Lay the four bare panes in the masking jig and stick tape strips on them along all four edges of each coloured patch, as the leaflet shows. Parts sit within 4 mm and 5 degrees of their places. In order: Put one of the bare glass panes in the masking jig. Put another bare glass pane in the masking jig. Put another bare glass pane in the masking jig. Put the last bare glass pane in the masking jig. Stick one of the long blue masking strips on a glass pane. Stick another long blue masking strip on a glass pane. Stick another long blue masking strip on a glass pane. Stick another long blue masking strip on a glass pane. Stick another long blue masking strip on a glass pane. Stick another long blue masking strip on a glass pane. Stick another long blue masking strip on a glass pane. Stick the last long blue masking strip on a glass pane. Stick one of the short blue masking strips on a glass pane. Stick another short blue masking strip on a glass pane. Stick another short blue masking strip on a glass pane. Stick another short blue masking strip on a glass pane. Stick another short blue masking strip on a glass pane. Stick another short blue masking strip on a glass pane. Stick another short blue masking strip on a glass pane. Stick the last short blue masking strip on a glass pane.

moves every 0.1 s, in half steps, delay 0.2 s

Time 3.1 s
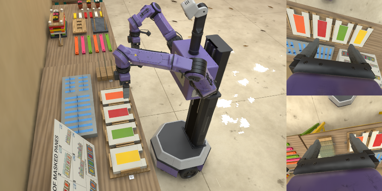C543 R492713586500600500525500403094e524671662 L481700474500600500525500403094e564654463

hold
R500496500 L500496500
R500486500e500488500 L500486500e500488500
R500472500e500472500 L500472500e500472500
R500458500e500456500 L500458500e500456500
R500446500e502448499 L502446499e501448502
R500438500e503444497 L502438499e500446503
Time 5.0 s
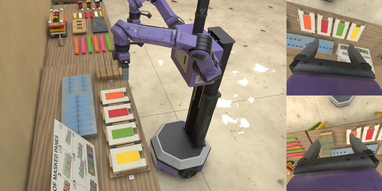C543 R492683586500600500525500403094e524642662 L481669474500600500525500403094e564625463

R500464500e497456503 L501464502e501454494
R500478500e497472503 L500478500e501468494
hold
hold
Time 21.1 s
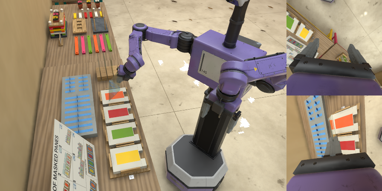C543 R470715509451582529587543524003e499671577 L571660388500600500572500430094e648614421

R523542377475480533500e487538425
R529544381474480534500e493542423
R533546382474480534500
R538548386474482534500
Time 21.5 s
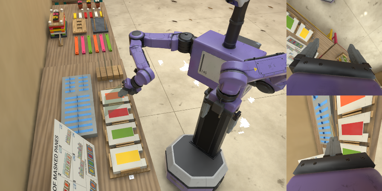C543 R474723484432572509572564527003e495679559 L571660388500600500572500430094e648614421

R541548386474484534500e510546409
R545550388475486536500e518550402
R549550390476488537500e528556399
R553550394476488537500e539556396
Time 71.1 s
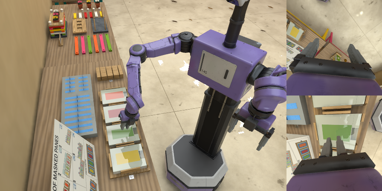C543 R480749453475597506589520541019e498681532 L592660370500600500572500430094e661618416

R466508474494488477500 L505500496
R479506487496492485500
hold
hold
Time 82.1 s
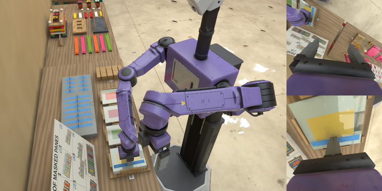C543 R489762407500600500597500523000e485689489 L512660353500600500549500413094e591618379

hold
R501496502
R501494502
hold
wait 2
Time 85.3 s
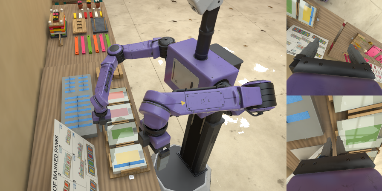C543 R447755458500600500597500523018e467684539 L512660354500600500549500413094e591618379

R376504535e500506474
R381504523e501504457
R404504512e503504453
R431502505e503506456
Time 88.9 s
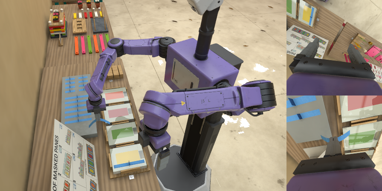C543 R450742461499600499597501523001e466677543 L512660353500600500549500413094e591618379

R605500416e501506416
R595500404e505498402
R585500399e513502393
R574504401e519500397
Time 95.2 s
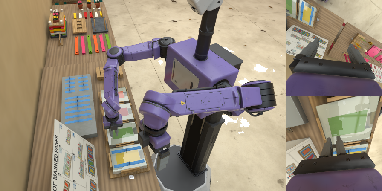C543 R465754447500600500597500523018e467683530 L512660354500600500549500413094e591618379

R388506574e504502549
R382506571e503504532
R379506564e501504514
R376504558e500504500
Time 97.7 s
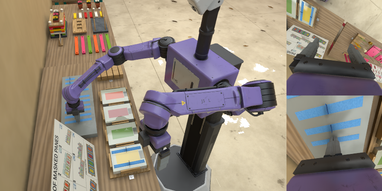C543 R411762477500600500597500523001e467687536 L512660353500600500549500413094e591618379

R500476500497500513500
R500456500498500504500e498486520
R500434500501502494500e497478505
R503418497502500490500e495472497
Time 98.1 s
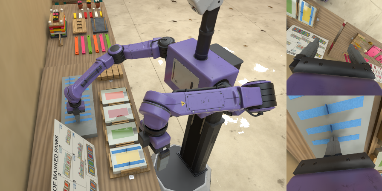C543 R411760477494600499597506523001e467685541 L512660353500600500549500413094e591618379

R516420494502500490500e497466505
R536434491502500493500e496474511
R567460487
R592480479
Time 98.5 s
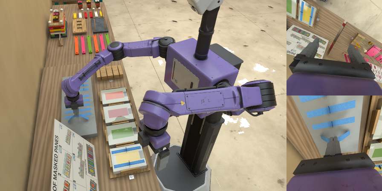C543 R413747477498600500597502523001e466680542 L512660353500600500549500413094e591618379

R613494474
R622498469
R627500465500500497500e503500516
R626500461
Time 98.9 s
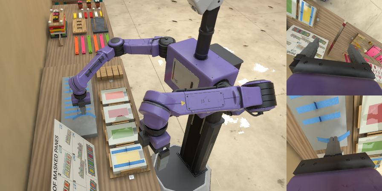C543 R428743473499600500597501522001e467677548 L512660354500600500549500413094e591618379

R623500458
R621500452
R619500446e494498461
R615500439e494502448
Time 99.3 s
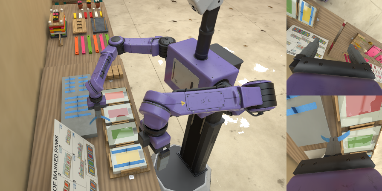C543 R450742466499600500597501522001e467676547 L512660353500600500549500413094e591618379

R607500432e495504434
R596500428
R577504434
R558512445
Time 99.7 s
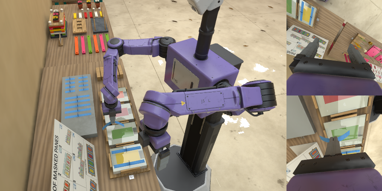C543 R468742457499600500597500522001e466677540 L512660353500600500549500413094e591618379

R535532464e504520458
R519552479e505534475
R506568492e505542488
R503570497e506538492
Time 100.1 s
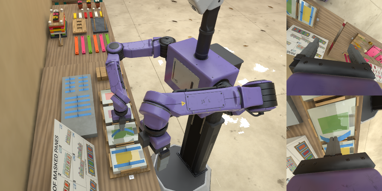C543 R480746446500600501597500522001e466679528 L512660353500600500549500413094e591618379

R503564500e506534495
R500550500e506528498
R500530500
R500514500
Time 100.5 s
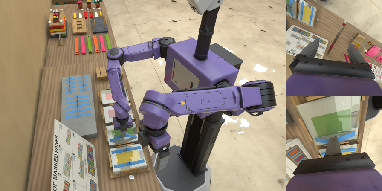C543 R480757446500600500597500522001e467685526 L512660353500600500549500413094e591618379

hold
hold
hold
R501502502500498500500
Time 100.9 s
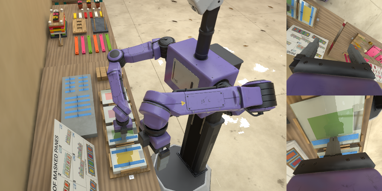C543 R480760445500600500597500522001e468686526 L512660353500600500549500413094e591618379

R501504502
R501506502
hold
hold
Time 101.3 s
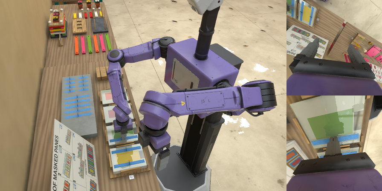C543 R480761446500600500597500523001e468686526 L512660353500600500549500413094e591618379

R500502500500500500512
hold
R500504500
R500504500
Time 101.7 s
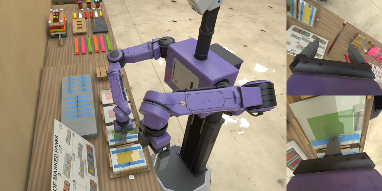C543 R480761446500600500597500523013e468686526 L512660353500600500549500413094e591618379

R500504500
R500504500
hold
hold
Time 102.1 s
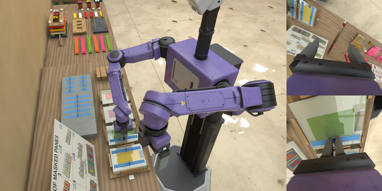C543 R480762446500600500597500523013e468687526 L512660353500600500549500413094e591618379

R500500500
R500498500500500500488
hold
hold
hold
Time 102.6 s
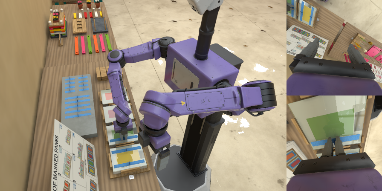C543 R480762446500600500597500523001e468686526 L512660353500600500549500413094e591618379

hold
R501496502
R501494502
hold
hold
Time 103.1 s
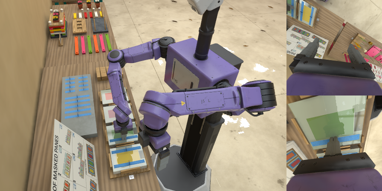C543 R480761446500600500597500523001e468686526 L512660353500600500549500413094e591618379

hold
R500502500
R500504500
R500504500
R500502500500500500517
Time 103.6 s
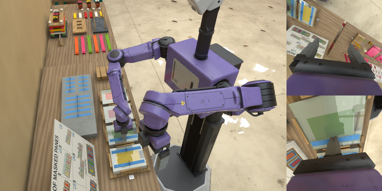C543 R480762446500600500597500523001e468686526 L512660353500600500549500413094e591618379

hold
hold
hold
R500496500
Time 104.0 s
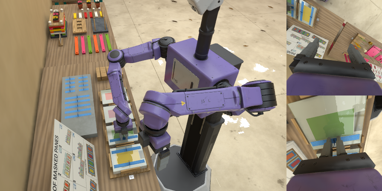C543 R480762446500600500597500523018e468686526 L512660353500600500549500413094e591618379

R500482500
R498464501
R489452509e495480512
R476454518
R453470534
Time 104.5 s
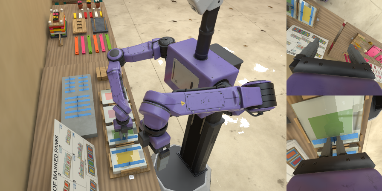C543 R480757446500600500597500523018e467683527 L512660353500600500549500413094e591618379

R429486546
R409500559e498498561
R398504565e502504566
R394506569e504504561
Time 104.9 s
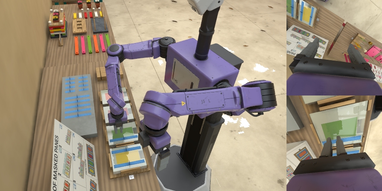C543 R469753453500600500597500523018e466681535 L512660353500600500549500413094e591618379

R391504569e506504555
R391506566
R390506565
R390506565
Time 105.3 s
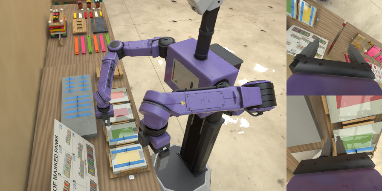C543 R450754465500600500597500523018e467682546 L512660353500600500549500413094e591618379

R389504563e503504516
R387504562e503506510
R389504560e500512497
R392504558
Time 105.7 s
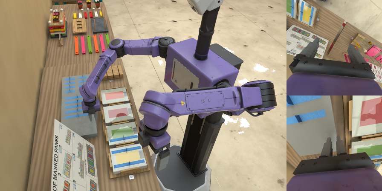C543 R430755476501600500597499523018e468682549 L512660353500600500549500413094e591618379

R401504553
R422504541
R445502527
R470500514
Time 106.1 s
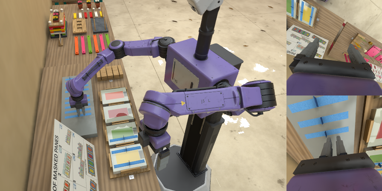C543 R413756486501600500597499523018e468683547 L512660353500600500549500413094e591618379

hold
hold
hold
R499514498
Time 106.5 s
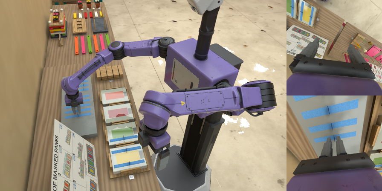C543 R409756488500600500597500523018e467683545 L512660353500600500549500413094e591618379

R499526498
R502536499
R502530499501502502500
R500520500
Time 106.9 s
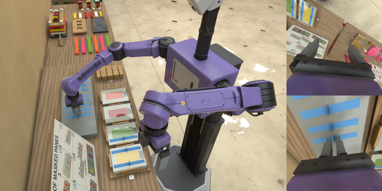C543 R409759487500600500597500523018e467684544 L512660353500600500549500413094e591618379

R500508500500500500482
R500504500500500500500
hold
hold
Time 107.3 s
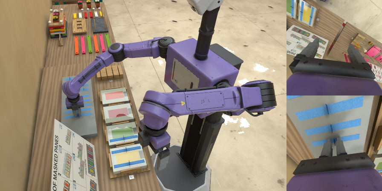C543 R409762487500600500597500523001e468686543 L512660353500600500549500413094e591618379

R499500498
R499498498499500508500
R499494498496500514500e504500530
R500476500
R500456500500500503500
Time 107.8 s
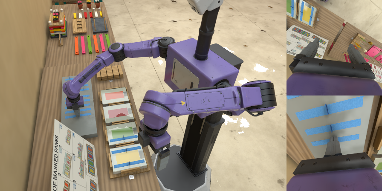C543 R409762487496600500597504523001e468685546 L512660353500600500549500413094e591618379

R500432500502500496500
R503418497502500490500
R518420493502500490500e497472503
R537434488e499478511
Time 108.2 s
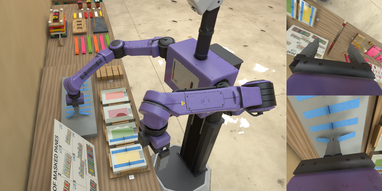C543 R409754487495600499597505523001e468683548 L512660353500600500549500413094e591618379

R566460479502500496500e504484527
R589480473e505490532
R611494465
R620500463
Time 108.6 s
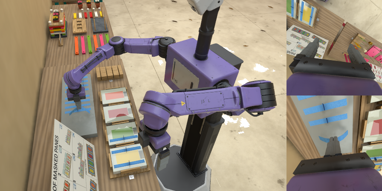C543 R416743485499600500597501523001e467678550 L512660353500600500549500413094e591618379

R623502461
R625500460e503500510
R625500460
R626500461
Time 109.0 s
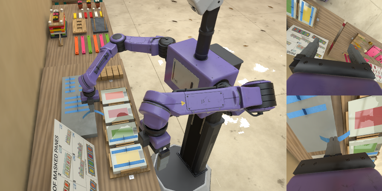C543 R437743478499600500597501523001e469677555 L512660353500600500549500413094e591618379

R626500461
R623500461
R613506464e493502472
R595514471e494512471
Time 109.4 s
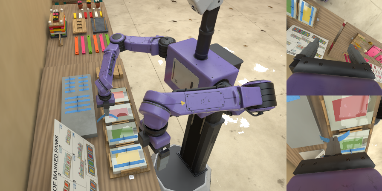C543 R461742471499600500597501523001e468676553 L512660353500600500549500413094e591618379

R567534478
R541552487
R519566495
R506570501
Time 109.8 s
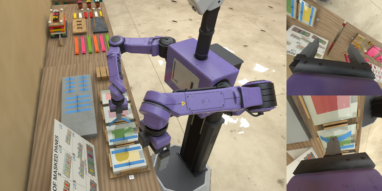C543 R474746466499600501597501523001e467677549 L512660353500600500549500413094e591618379

R500562500
R500552500e505532496
R500530500e503520500
hold
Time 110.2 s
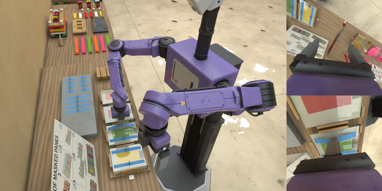C543 R475758466500600501597500523001e468683547 L512660353500600500549500413094e591618379

hold
hold
R501502502
R501504502499500498500
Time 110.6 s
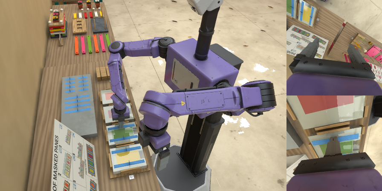C543 R475760466499600500597500523001e468685547 L512660353500600500549500413094e591618379

R501506502
hold
R500504500
R500504500500500500512
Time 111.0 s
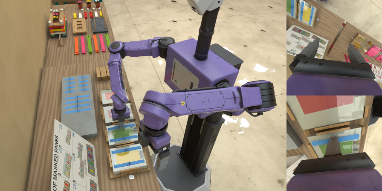C543 R476761466500600500597500523001e468685547 L512660353500600500549500413094e591618379

R500506500
R500504500
hold
R500502500
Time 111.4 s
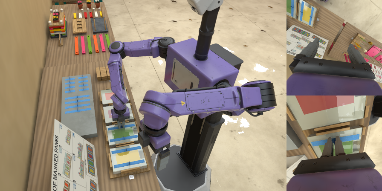C543 R476762466500600500597500523013e468685547 L512660353500600500549500413094e591618379

R500504500
hold
hold
hold
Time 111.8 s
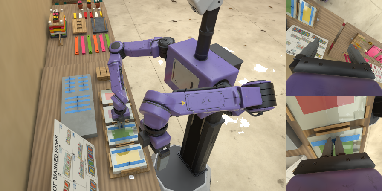C543 R476762466500600500597500523013e468685547 L512660353500600500549500413094e591618379

R500502500
R500500500500500500487
R500498500
hold
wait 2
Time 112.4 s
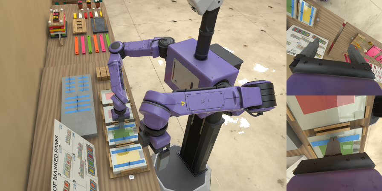C543 R475762466500600500597500523001e468685547 L512660353500600500549500413094e591618379

R500496500
hold
hold
R501496502
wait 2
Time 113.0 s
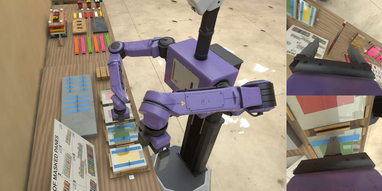C543 R475761466500600500597500523001e468685547 L512660353500600500549500413094e591618379

hold
R500502500
R500504500
R500506500
R500502500500500500517
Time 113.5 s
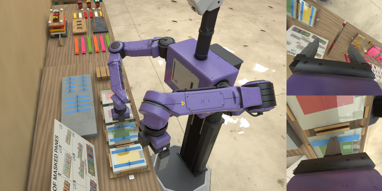C543 R476761466500600500597500523001e468685547 L512660353500600500549500413094e591618379

hold
hold
hold
R502498499
